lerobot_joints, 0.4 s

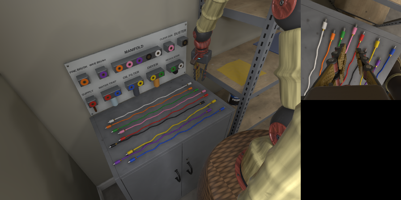R joints 16 31 33 80 -8 29 50, 648 -191 153, 9 -10 -99, -85 -52 -2, 23. Torso joints 461. Base. Camera -45 309 781, 71 -19 -68, -36 -93 -11
{"j1.pos": 15.6, "j2.pos": 31.4, "j3.pos": 32.7, "j4.pos": 80.3, "j5.pos": -8.1, "j6.pos": 29.4, "j7.pos": 49.7, "grip.pos": 17, "t1.pos": 461.1, "forward.pos": 0.0, "left.pos": 0.0, "turn_left.pos": 0.0}

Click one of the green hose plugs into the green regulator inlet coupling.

{"j1.pos": 15.6, "j2.pos": 40.8, "j3.pos": 31.7, "j4.pos": 70.7, "j5.pos": -12.3, "j6.pos": 30.7, "j7.pos": 69.3, "grip.pos": 17, "t1.pos": 461.0, "forward.pos": 0.0, "left.pos": 0.1, "turn_left.pos": 0.0}
